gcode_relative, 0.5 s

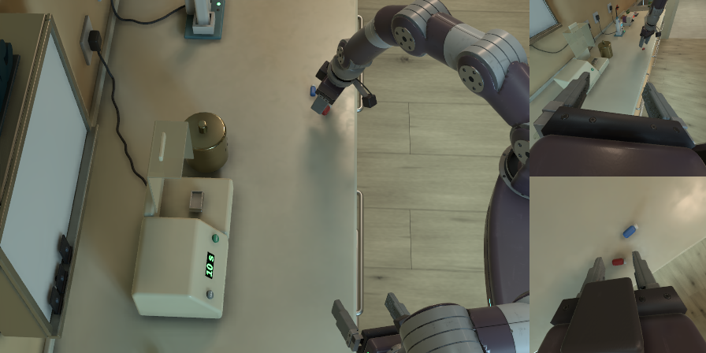R 442 -560 46, 27 -15 -95, -50 -87 0, 52. L 364 63 295, 41 -85 -33, -90 -30 -32, 94. Camera 456 665 1721, 6 -51 -86, -100 -6 -3

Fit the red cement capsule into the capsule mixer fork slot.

T1 G91 G1 X-0.2 Y-0.5 Z-1.5
